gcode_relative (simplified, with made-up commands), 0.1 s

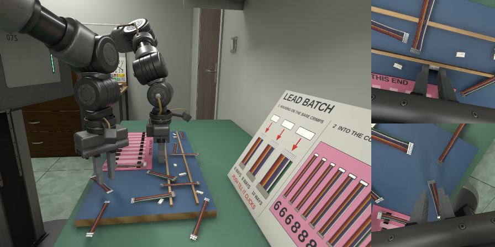R 477 -198 58, 0 1 -100, -57 -82 0, 19. L 564 -12 32, 0 0 -100, 30 -95 0, 18. Camera 750 -638 339, -16 95 -28, 98 18 2

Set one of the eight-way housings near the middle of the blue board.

T1 G91 G1 X0.1 Y0.1 Z-6.1 A-0.2 B-0.2 C0.3 S19.1
T2 G91 G1 X0.2 Y-0.2 Z-0.4 A0.0 B0.0 C0.0 S31.6
